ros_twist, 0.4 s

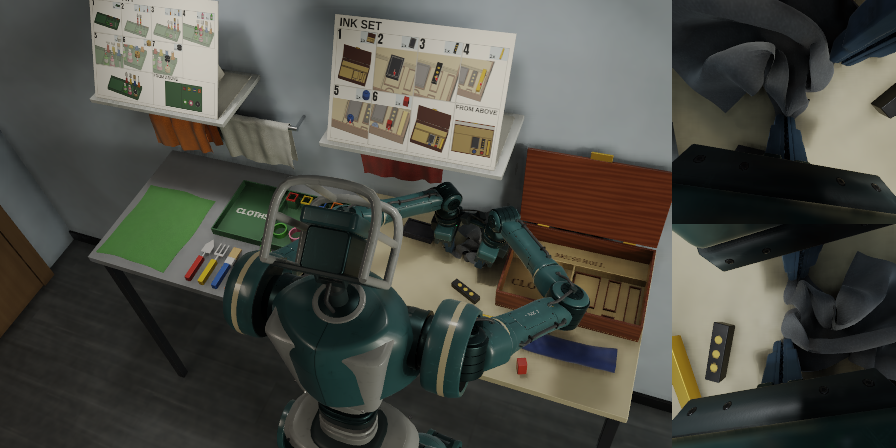R 524 -138 23, 0 28 -96, 100 0 0, 2. L 561 -42 14, 0 -1 -100, -100 0 0, 3. Base. Camera -568 -419 1512, 56 36 -75, 39 -91 -15

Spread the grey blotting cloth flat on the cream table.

right_twist: {linear: {x: -0.002, y: 0.000, z: 0.019}, angular: {x: -0.02, y: -0.07, z: -0.02}}
right_gripper: {position: 0.000}
left_twist: {linear: {x: -0.005, y: 0.005, z: 0.019}, angular: {x: 0.00, y: -0.06, z: 0.02}}
left_gripper: {position: 0.005}
cmd_vel: {linear: {x: 0.000, y: 0.000}, angular: {z: 0.000}}
